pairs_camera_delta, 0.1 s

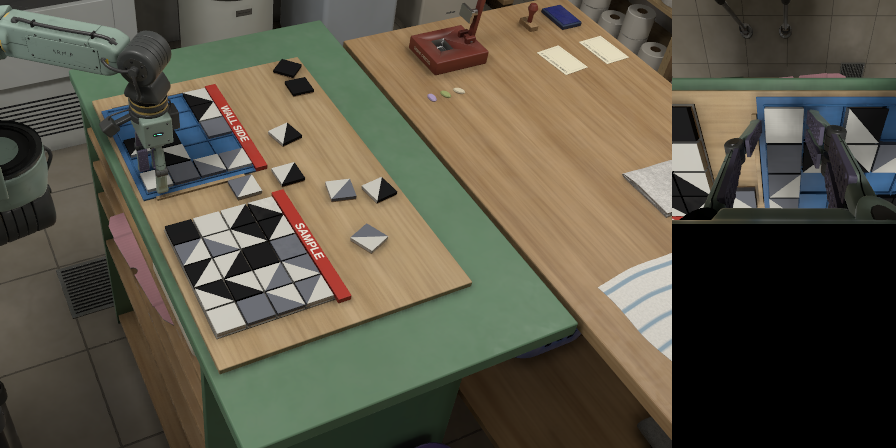R -327 -94 1535, -8 70 71, -44 -66 61, 56. Base. Camera 1081, 8 -71 -70

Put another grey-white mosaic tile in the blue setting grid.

position x=+2 y=-8 z=-8 | base forward=+0 left=+0 turn_left=+0.0
